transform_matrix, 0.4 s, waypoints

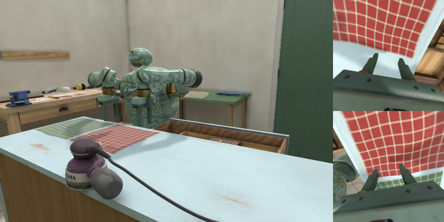R 581 65 208, 0 0 -100, 99 -13 0, 58. L 613 289 211, 1 0 -100, -99 14 -1, 56. Base. Camera 1438 818 486, -87 -44 -22, -45 89 -2
right matrix: 0.132 0.991 -0.003 0.581 0.991 -0.132 -0.004 0.065 -0.004 -0.003 -1.000 0.208; gripper: 0.058
left matrix: -0.141 -0.990 0.015 0.613 -0.990 0.141 0.000 0.289 -0.002 -0.015 -1.000 0.211; gripper: 0.056
base: 0.000 0.000 0.000

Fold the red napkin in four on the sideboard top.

right matrix: 0.132 0.991 -0.003 0.581 0.991 -0.132 -0.004 0.066 -0.005 -0.002 -1.000 0.208
left matrix: -0.141 -0.990 0.015 0.612 -0.990 0.141 0.000 0.289 -0.002 -0.015 -1.000 0.212
base: 0.027 -0.017 0.004
